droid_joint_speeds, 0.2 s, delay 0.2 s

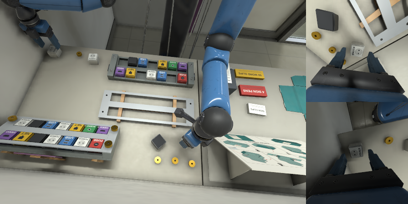R joints 40 9 98 0 -107 -59, 393 -476 67, 0 0 -100, -32 95 0, 66. L joints 9 15 90 0 -105 55, 519 288 66, -1 0 -100, -90 43 1, 66. Torso joints 723. Base. Camera 692 173 644, -39 -12 -91, -42 91 6

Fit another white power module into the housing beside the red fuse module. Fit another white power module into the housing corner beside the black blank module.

[0.00, 0.01, -0.01, 0.00, 0.00, 0.00, 0.30, -0.01, 0.00, 0.00, -0.01, 0.01, 0.03, 0.30, 0.000, 0.000, 0.000, 0.00]
